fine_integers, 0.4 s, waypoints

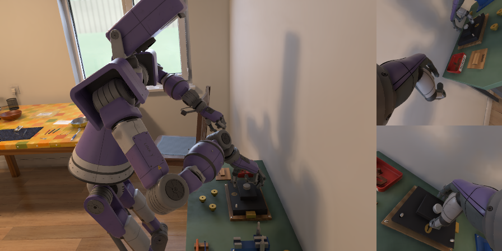R 454 -99 74, 0 1 -100, 100 -4 0, 69, tips 15 5 124, 24 88 126, 6 89 126, -10 40 64. L 390 248 137, 34 6 -94, -71 67 -22, 10, tips 18 -29 107, 18 -64 108, 6 -44 74, -10 -41 66. Base. Camera 266 -961 686, -2 92 -38, 100 -1 -6
45422,-9872,7394,-22591,-21771,-108,6877,1476,454,12434,2351,8808,12555,622,8853,12555,-1012,4016,6371,39028,24806,13735,-11419,25555,-1263,974,1774,-2922,10674,1773,-6430,10793,637,-4361,7384,-988,-4056,6564,0,0,0

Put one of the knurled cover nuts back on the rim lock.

41712,-8584,9573,-19119,-24901,-62,4474,1490,1856,12435,2352,7766,12548,620,7497,12557,-1020,4056,6495,39068,24818,13705,-11419,25554,-1261,970,1765,-2856,10664,1771,-6418,10785,635,-4370,7403,-986,-4057,6509,-73,-28,0
